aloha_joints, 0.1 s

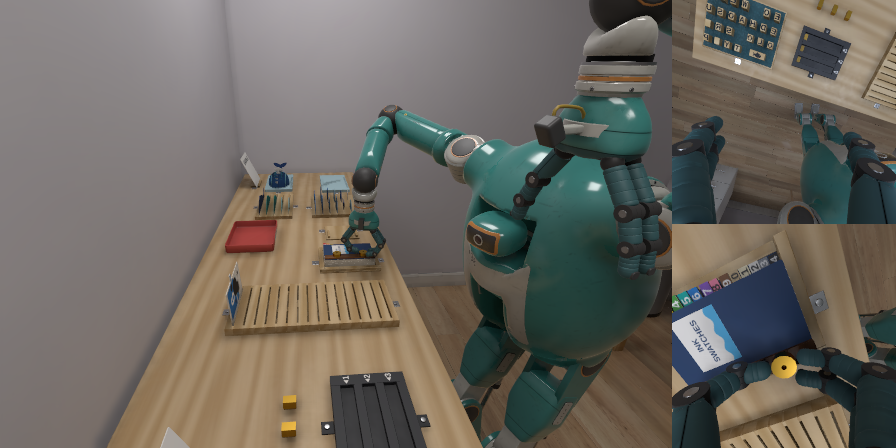R joints 65 103 -73 138 -97 65 89, 290 -350 46, -1 0 -100, -82 58 1, 23, tips 0 -21 129, 12 20 130, -12 18 131. L joints 13 140 27 104 -36 95 -57, 328 292 407, 0 0 -100, 0 -100 0, 126, tips 0 75 145, 12 -74 147, -12 -74 147. Torso joints 463. Base. Camera 707 560 580, -31 -86 -40, -94 34 0
[0.222, 2.449, 0.468, 1.810, -0.627, 1.655, -0.994, 1.00, 0.000, 0.075, 0.145, 0.012, -0.074, 0.147, -0.012, -0.074, 0.147, 1.138, 1.791, -1.271, 2.400, -1.687, 1.139, 1.554, 0.18, 0.000, -0.021, 0.129, 0.012, 0.020, 0.130, -0.012, 0.018, 0.131, 0.463, 0.000, 0.000, 0.000]

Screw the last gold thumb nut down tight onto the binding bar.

[0.222, 2.449, 0.468, 1.810, -0.627, 1.655, -0.994, 1.00, 0.000, 0.075, 0.145, 0.012, -0.074, 0.147, -0.012, -0.074, 0.147, 1.124, 1.791, -1.254, 2.401, -1.687, 1.137, 1.067, 0.19, 0.000, -0.022, 0.130, 0.012, 0.020, 0.130, -0.012, 0.020, 0.131, 0.463, 0.000, 0.000, 0.000]
